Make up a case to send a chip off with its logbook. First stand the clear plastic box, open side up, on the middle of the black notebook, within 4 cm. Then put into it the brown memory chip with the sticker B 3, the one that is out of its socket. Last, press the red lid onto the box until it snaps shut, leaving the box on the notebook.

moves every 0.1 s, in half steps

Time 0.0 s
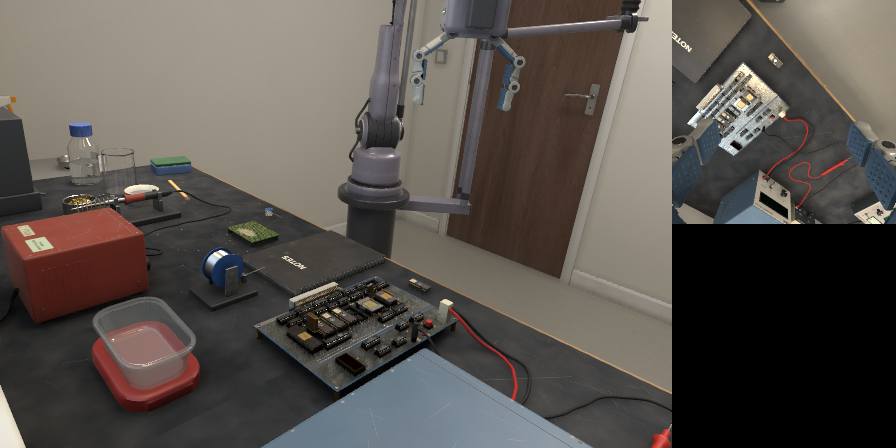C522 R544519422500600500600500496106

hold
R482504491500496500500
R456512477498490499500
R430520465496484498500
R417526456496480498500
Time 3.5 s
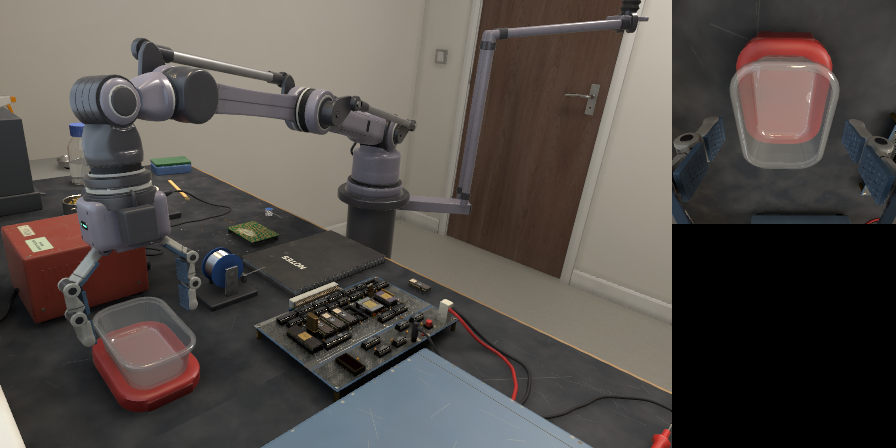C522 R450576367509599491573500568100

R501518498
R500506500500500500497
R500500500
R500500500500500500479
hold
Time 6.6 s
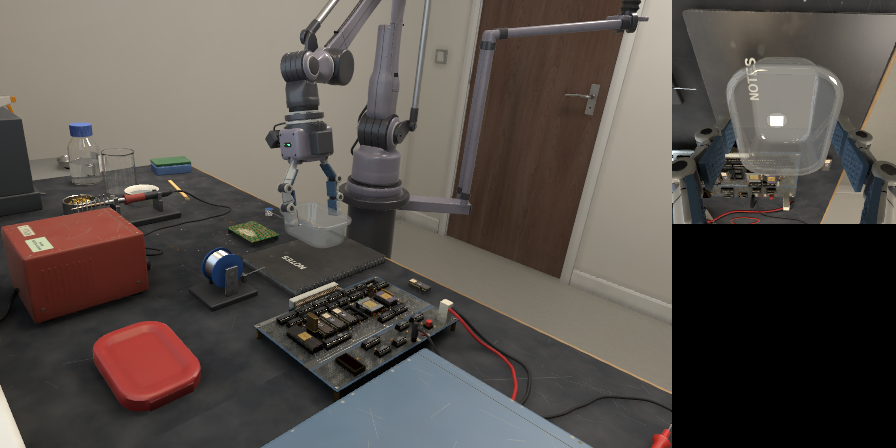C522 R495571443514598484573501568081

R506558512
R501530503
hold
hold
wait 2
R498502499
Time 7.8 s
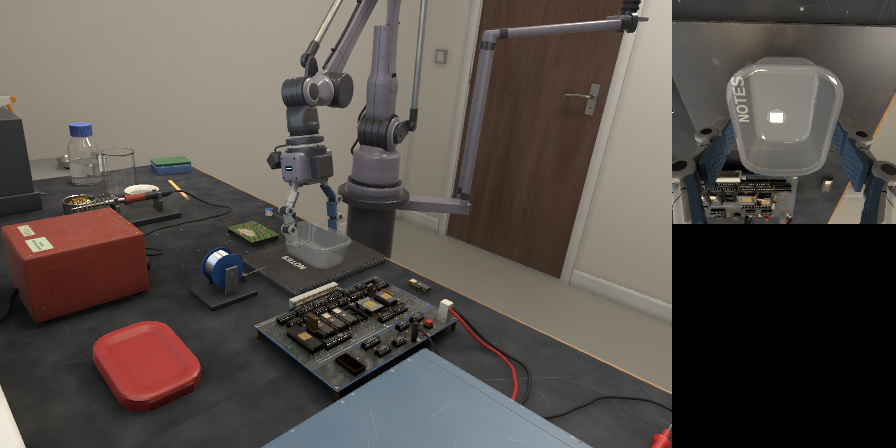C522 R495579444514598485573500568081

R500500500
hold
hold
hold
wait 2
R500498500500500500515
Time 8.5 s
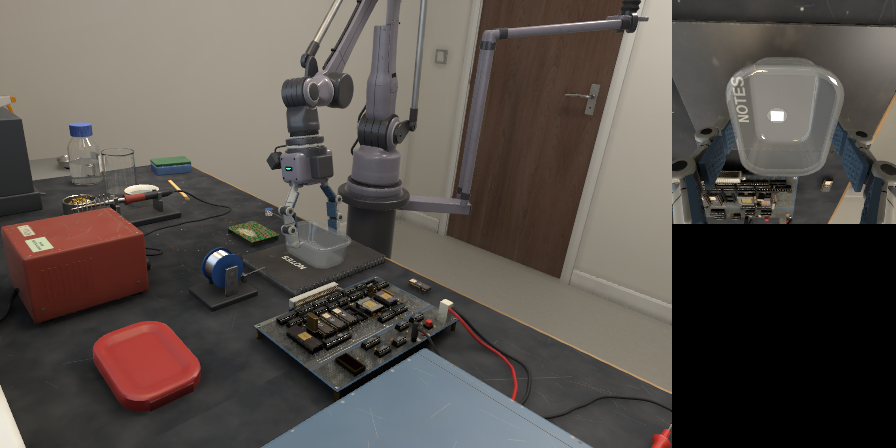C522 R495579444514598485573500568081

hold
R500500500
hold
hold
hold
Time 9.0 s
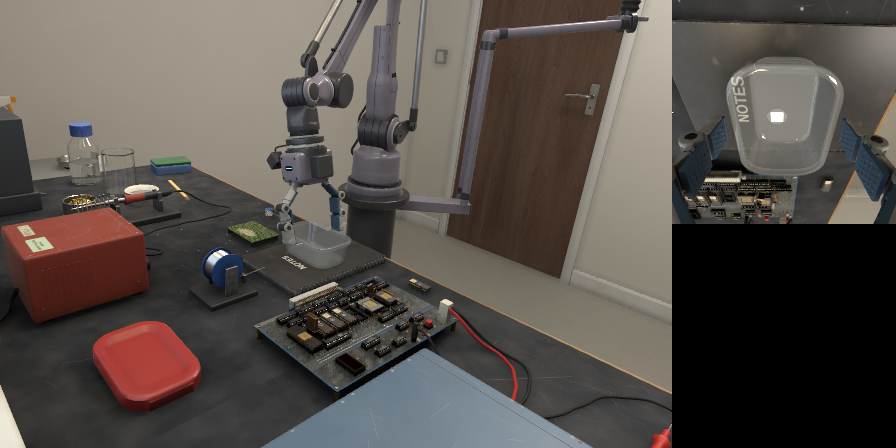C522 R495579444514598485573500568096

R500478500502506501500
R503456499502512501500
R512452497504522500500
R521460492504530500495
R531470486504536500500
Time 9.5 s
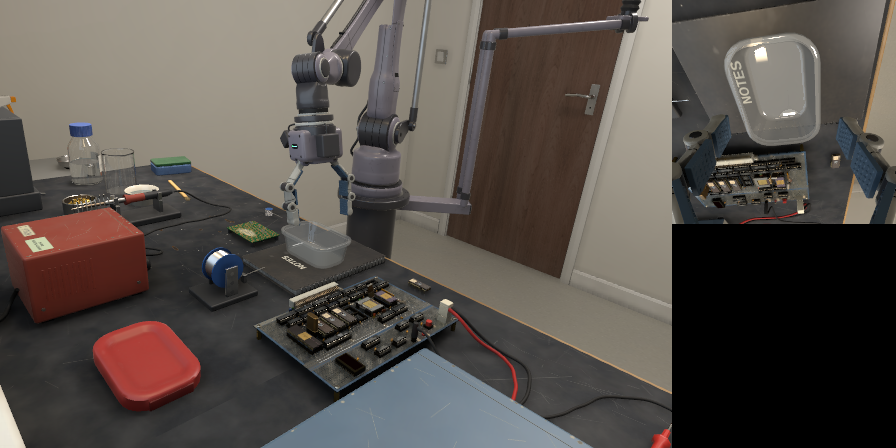C522 R498569443511598485585499553091

R539480483504538500494
R543488480505536498500
R544492481505536498496
R544496481506538501500
R543498483506538501495
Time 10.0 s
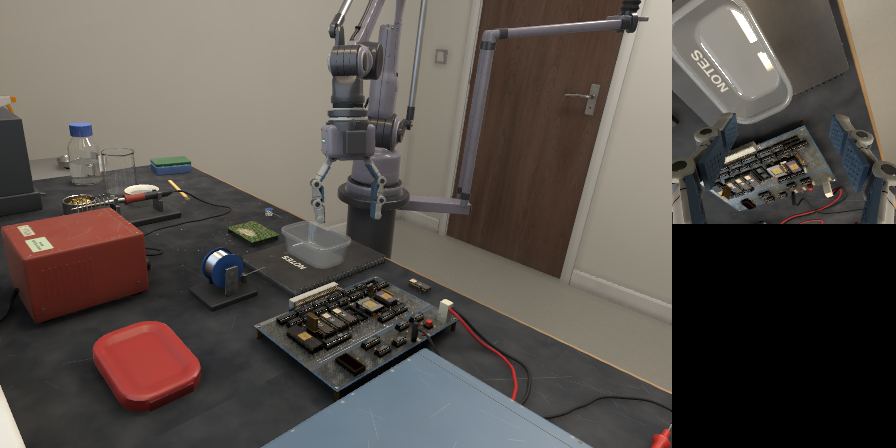C522 R510566437506599488598497521079

R544500481505536498500
R544500481505536498496
R544500481504538500500
R544500481504538500495
R544500481505536498500
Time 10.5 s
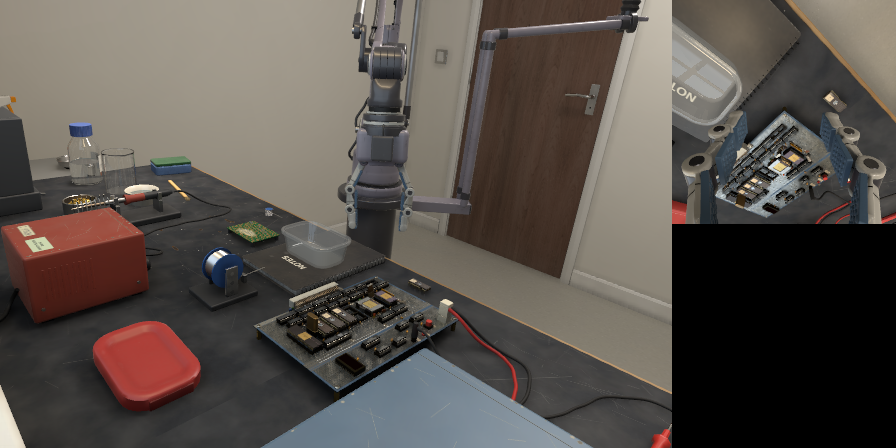C522 R522566432502600491599497486067

R544502481505536498496
R544504481505538498500
R543506483505538498495
R541512484504536500500
R539520483504536500496
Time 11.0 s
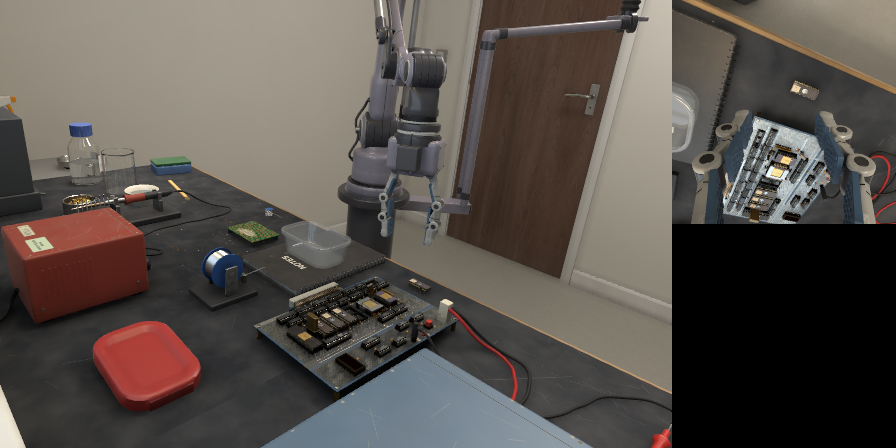C522 R534568427500600495589498454055

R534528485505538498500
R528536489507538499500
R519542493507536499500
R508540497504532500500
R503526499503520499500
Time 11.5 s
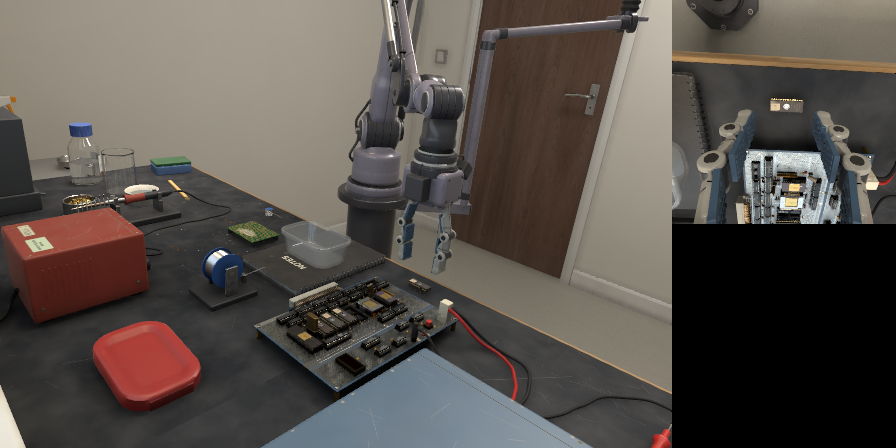C522 R539578425500600500569500428053

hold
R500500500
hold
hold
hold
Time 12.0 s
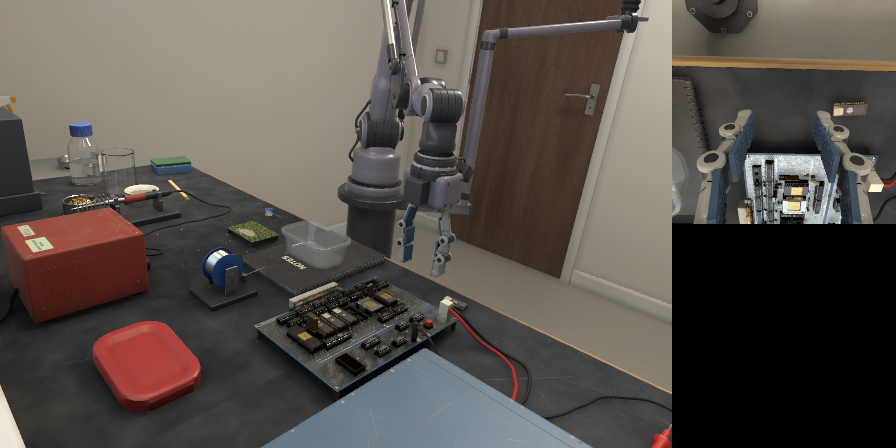C522 R539578425500600500568500427053

hold
R518502482500498500497
R532504464500496500500
R541506455500494500500
R541508455500494500500
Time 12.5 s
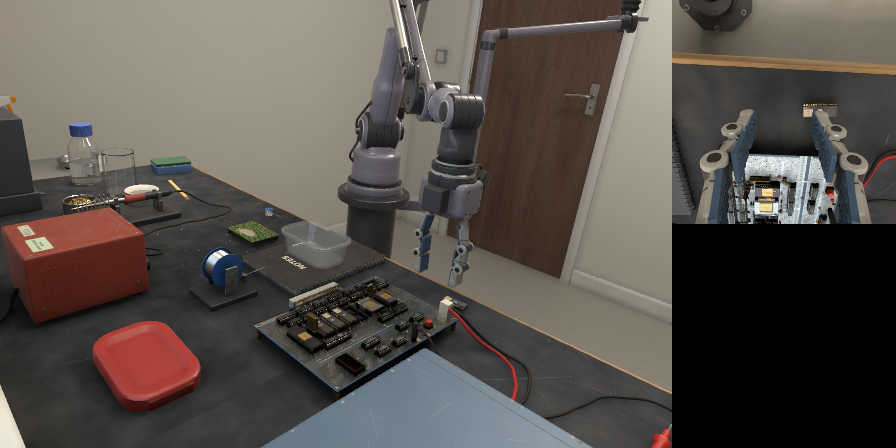C522 R546579417500600500571500429050

R538516458500494500500
R532524464
R518530480498498499500
R506530492498498499500
R500520500
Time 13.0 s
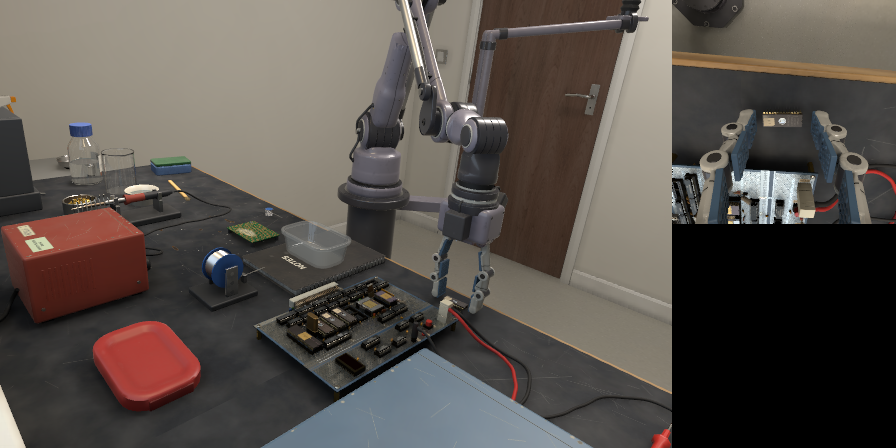C522 R551586411500600500573500431050

hold
hold
R500498500500500500483
hold
R500500500
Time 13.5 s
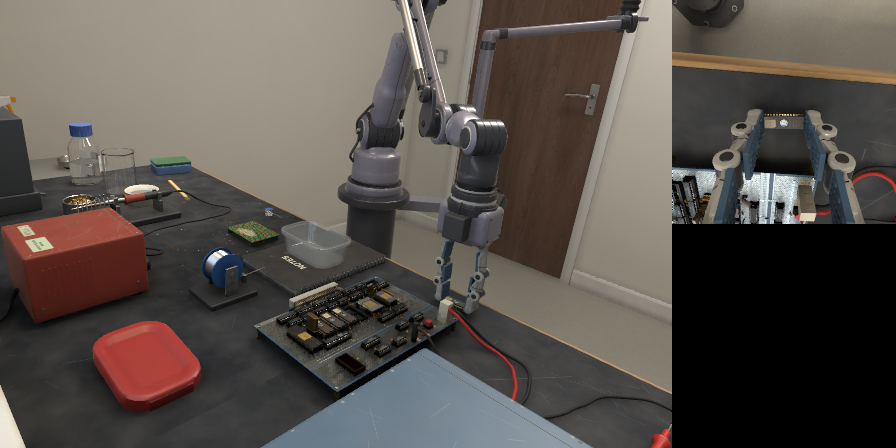C522 R551586411500600500573500431036

hold
R500500500500500500495
hold
hold
R500472500
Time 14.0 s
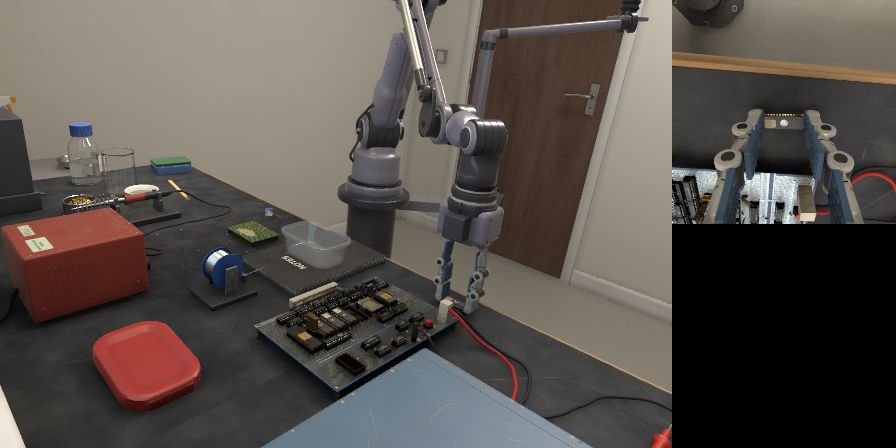C522 R551586411500600500573500431036

R496444503
R484424510500502500500
R467420518
R446438530500502500500
R427462541500504500500
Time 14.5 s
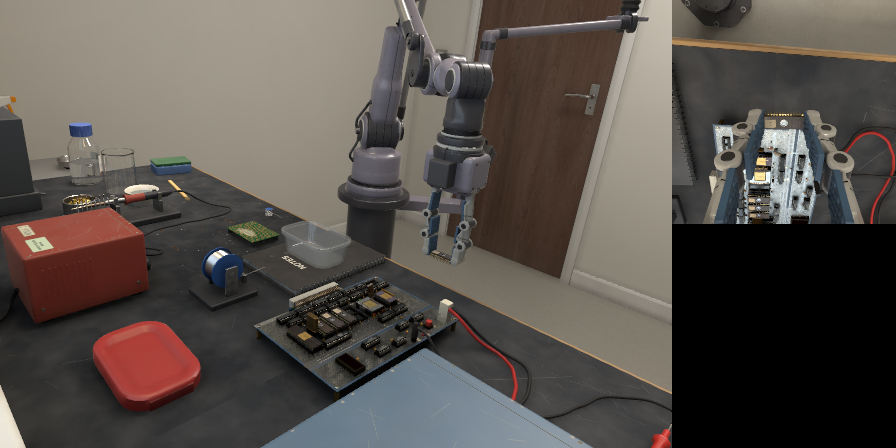C522 R542568416501600500572499430036

R416484546
R413496547501502503500
R412500549501502503500
R412500549
R412500549500504500500
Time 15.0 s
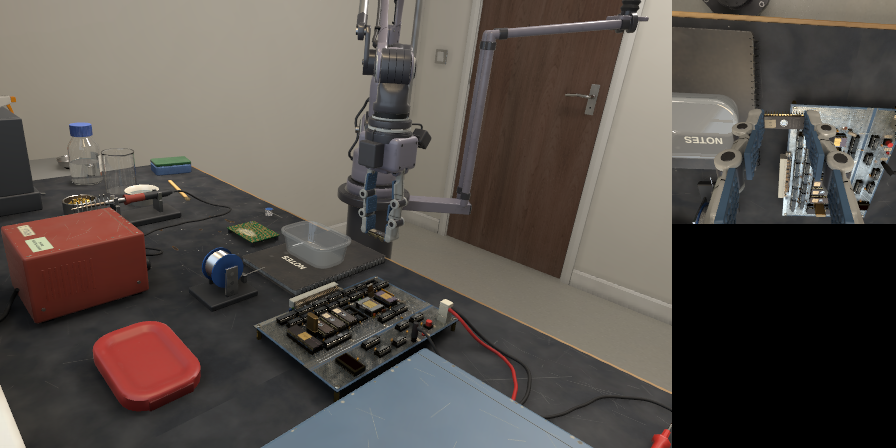C522 R519567430500600500570499429036

R415500548
R415502548
R416504546501502503500
R430510540
R449516529
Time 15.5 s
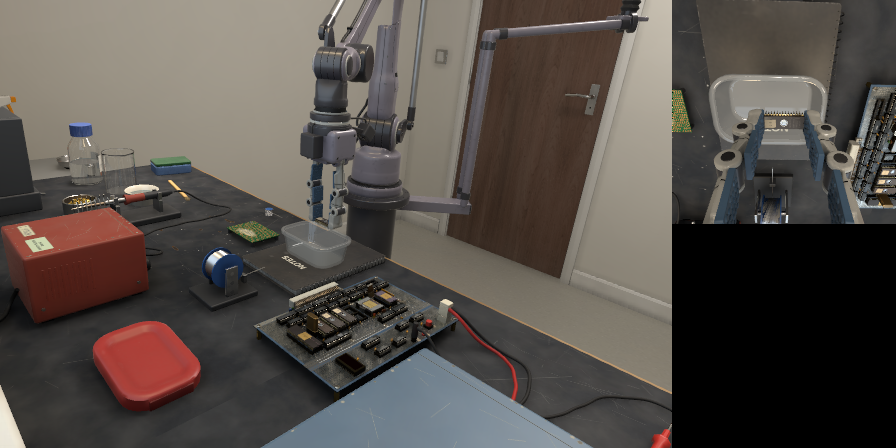C522 R498568442500600500569500427036

R473512516502502501500
hold
hold
R501500498
hold
hold
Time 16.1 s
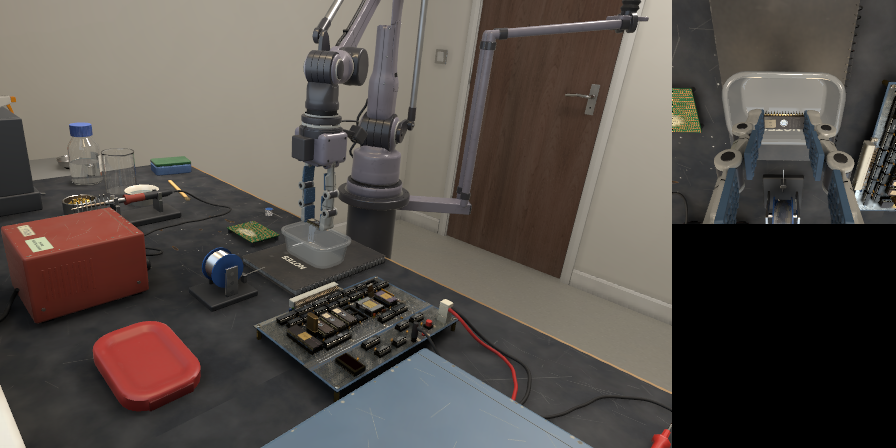C522 R496569443500600500568500427036

R500522500
R500544500
R498552499
R499548497
R500536500
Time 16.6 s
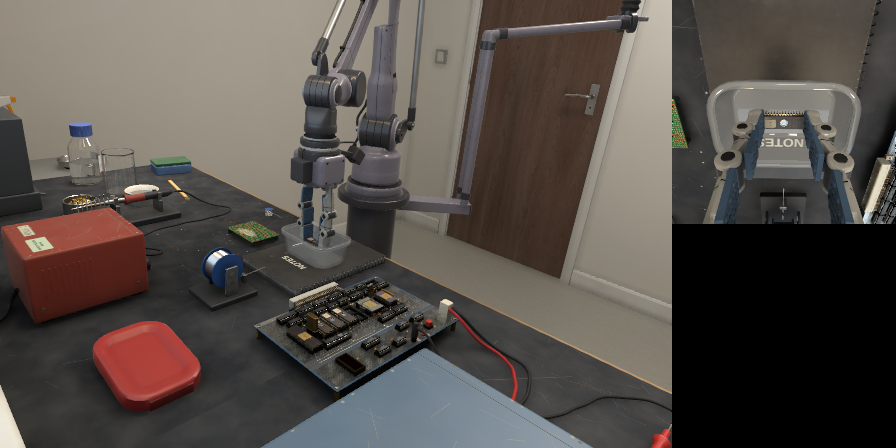C522 R496579443500600500568500427036

R502522501500500500510
hold
hold
hold
hold
hold
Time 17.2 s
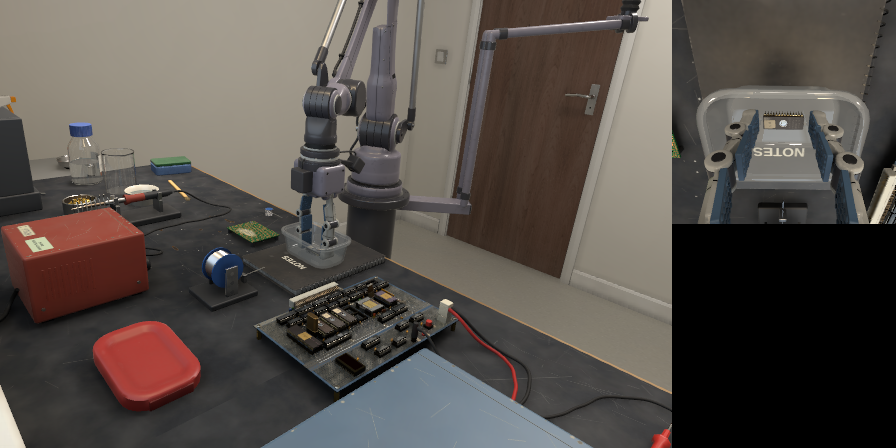C522 R496582443500600500568500427046

R500470500
R498438499500498500500
R493424492498490499500
R487426481497482501507
R476444462497472501500
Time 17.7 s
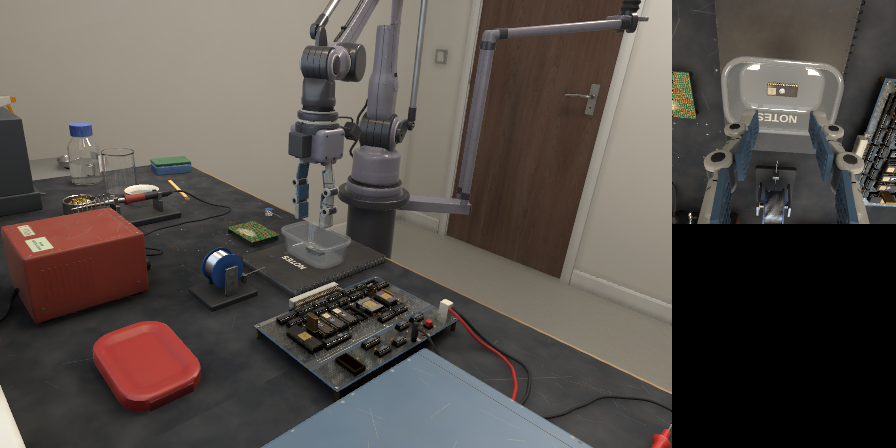C522 R494566440500600499575500433051

R466464446497466501513
R457482437496464500500
R456492435496464500506
R455498432496462500500
R457500433496462500507
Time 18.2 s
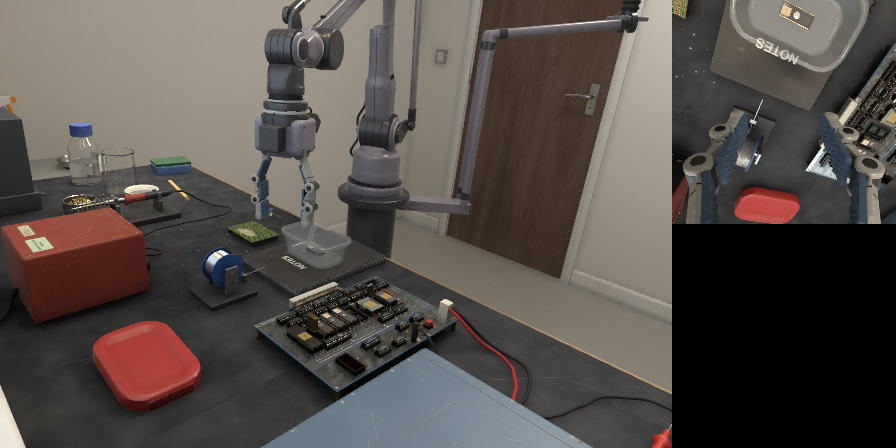C522 R482563423501600496593498463069

R456500435496464500500
R456500435496464500506
R456500435497464501500
R456500435496464503506
R456500435495464502500
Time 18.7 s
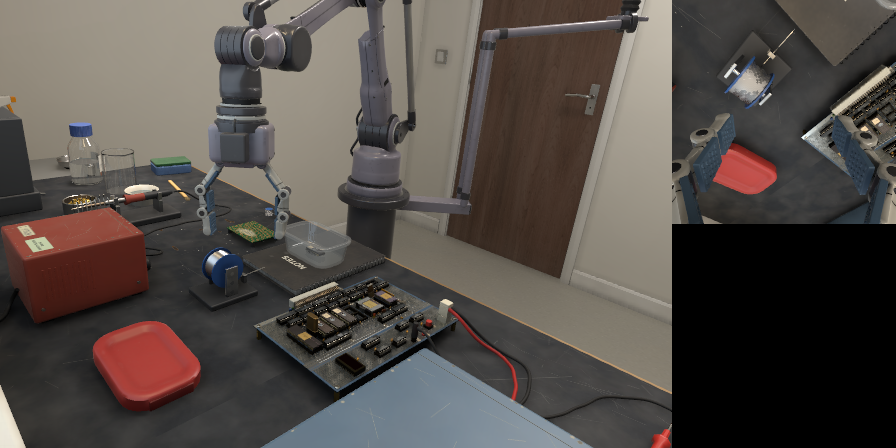C522 R470562406502600494600498496086

R456500435496464500507
R456498435496464500500
R458500434496464500506
R458500434496464500500
R456502435495464502506
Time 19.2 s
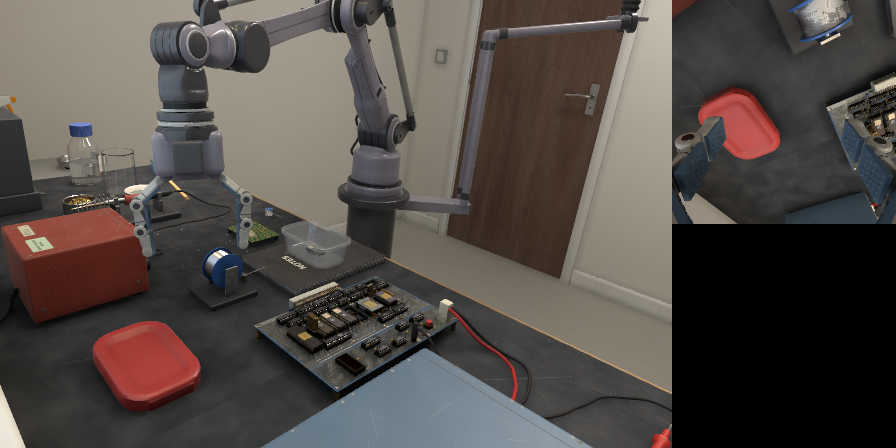C522 R458562388505600492595497530102

R455506437495464502500
R458512436496464500500
R460526439496464500500
R466540446496464500500
R475552464496468500500
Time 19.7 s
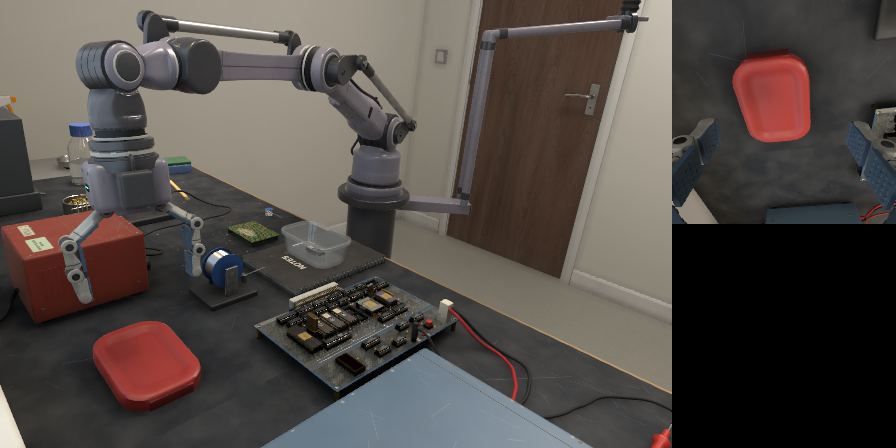C522 R448569372508599491580499560105

R485554480496472500500
R494534490497484501500
R499512497
hold
hold
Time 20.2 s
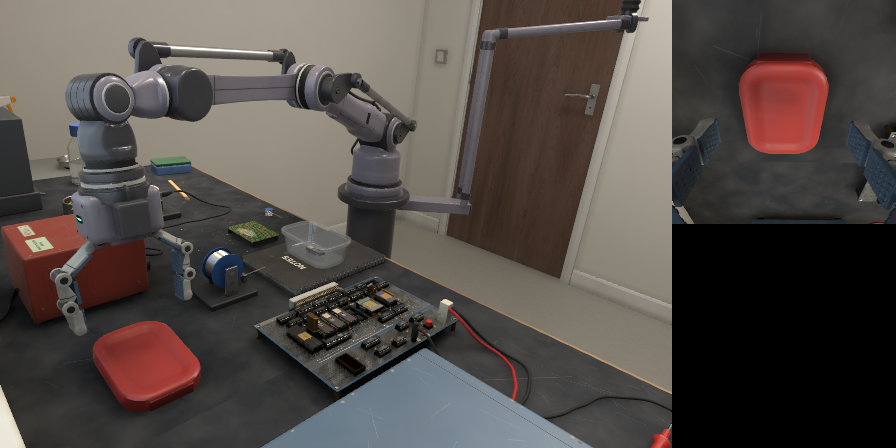C522 R446575371509599491574500568105

R507514490
R515528483500498500500
R517540484
R512546488
R509542491
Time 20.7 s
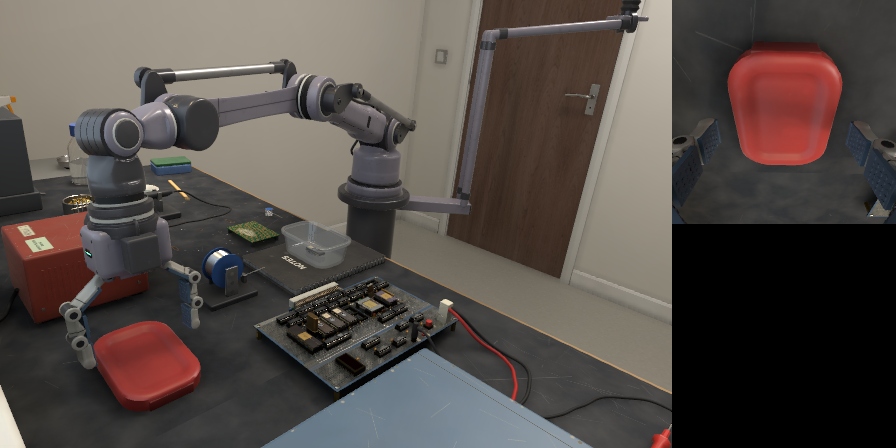C522 R449584367509599491573500568105

R504532495
R501518498
hold
hold
R500500500500500500474
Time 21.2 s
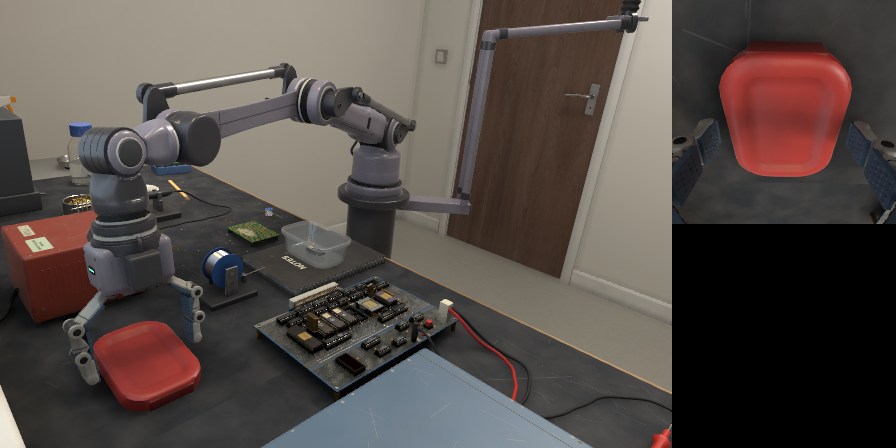C522 R450588367509599491573500568105

hold
hold
hold
hold
hold
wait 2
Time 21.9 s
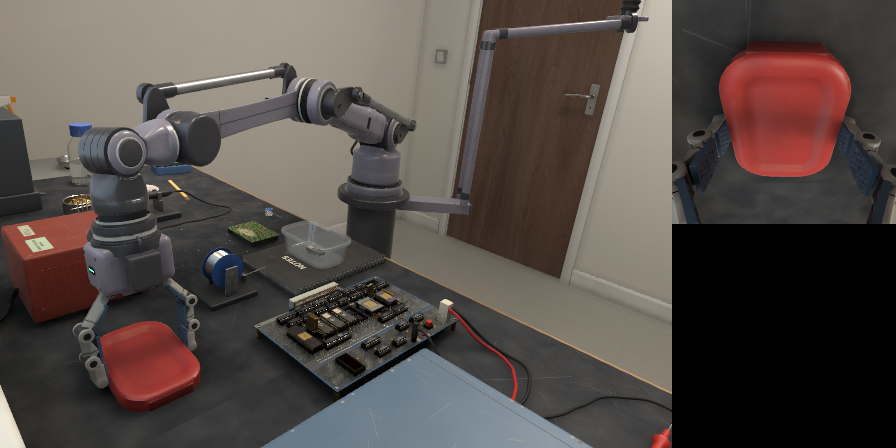C522 R450588367509599491573500568089

R502468505
R505434509
R508410515501500503500
R514404522503500504500
R525420536503500504500
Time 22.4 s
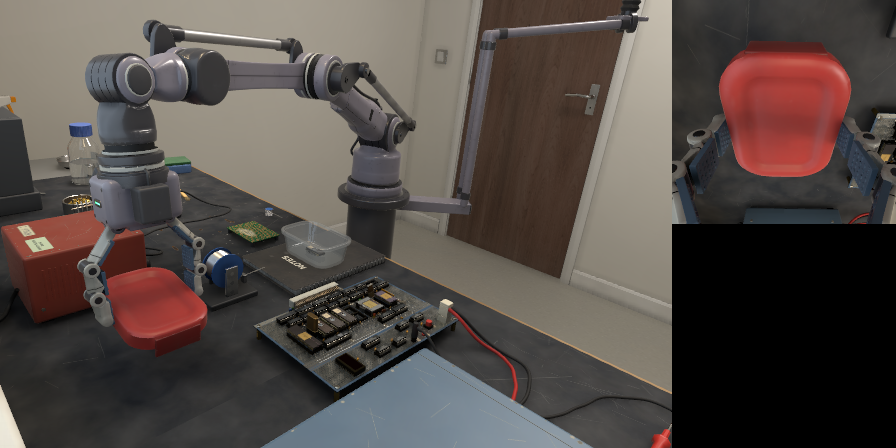C522 R452568371507599492573500568089

R533444551503500504500
R540464565504500502500
R550480581505500503500
R556494591505500503500
R559500595505500504500
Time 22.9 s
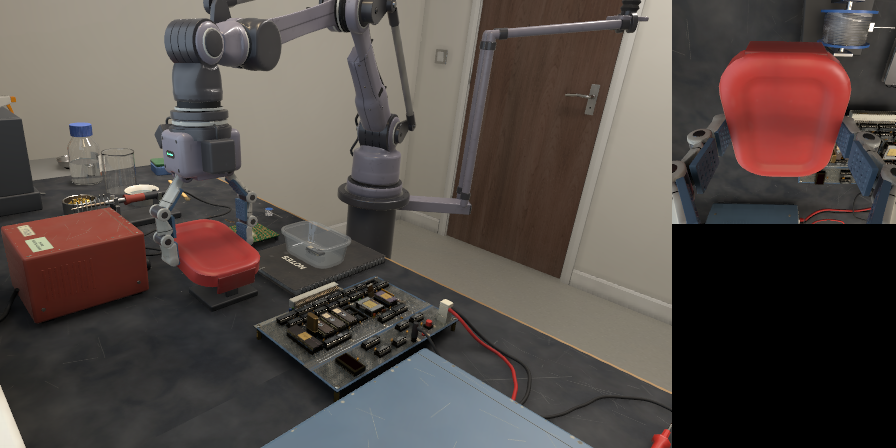C522 R465562391504600495573501568089

R557500594505500503500
R558500592505500503500
R558500592505500503500
R558500592505500503500
R557500594505500503500
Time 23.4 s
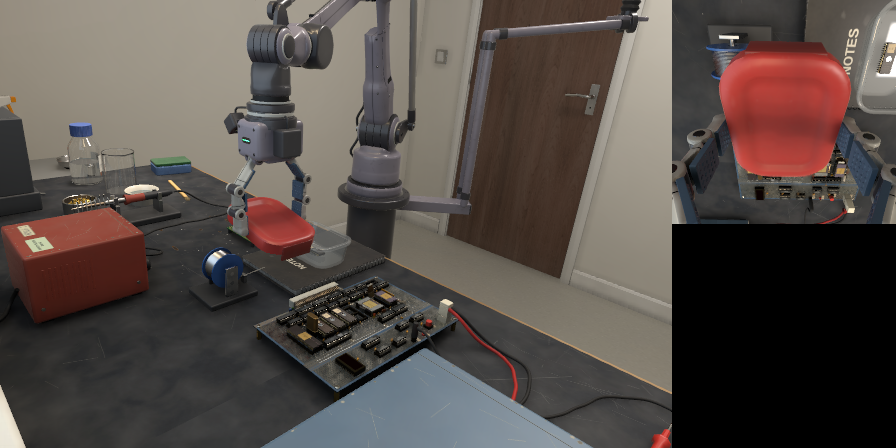C522 R481562416501600498573501568089

R557500594505500503500
R556502591505500503500
R556510591505502503500
R551520579
R534534554504500502500
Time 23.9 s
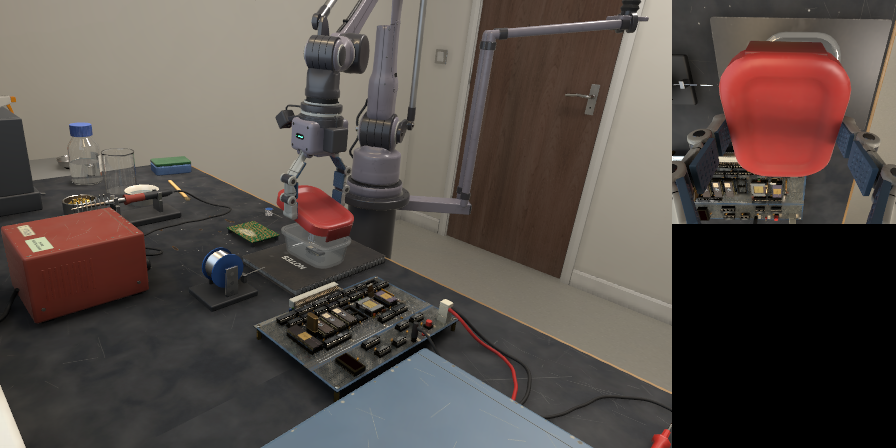C522 R496565439498600501574500568089

R516534527
R506518510
hold
hold
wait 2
R498510499
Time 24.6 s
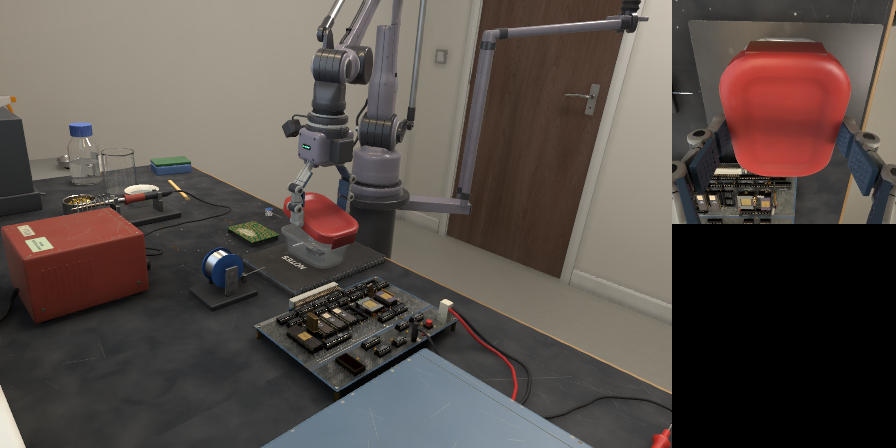C522 R498568441498600503573500568089

R498520499499498502500
R499518502
R499512502
R496506503
R494500504
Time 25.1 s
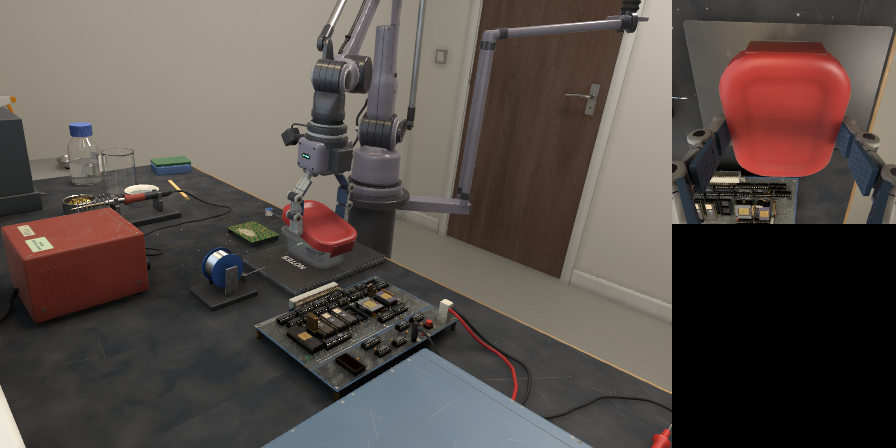C522 R497572442497600502573501569089

R495500506
R495502506499500497500
R495506506494500493500
R495510506489500490500
R496512505488500488500
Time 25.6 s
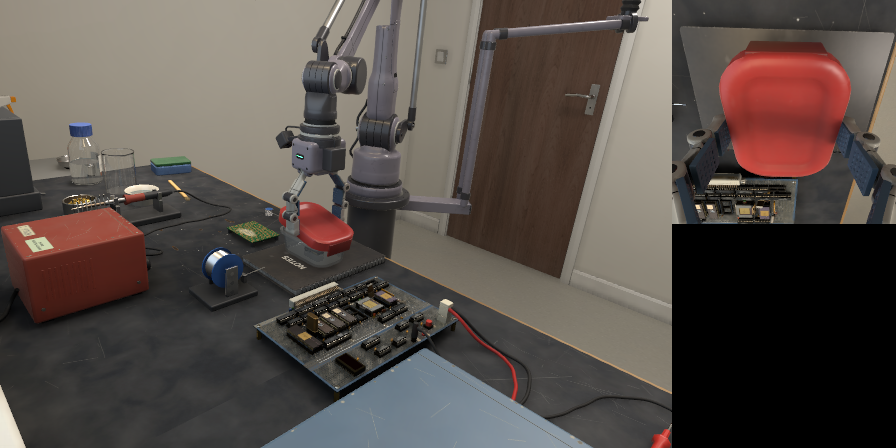C522 R496573443501600498573500569089

R496510503486500487500
R496508503487500490500
R496508503489500490500
R497508501491500491500
R500508500493500492500
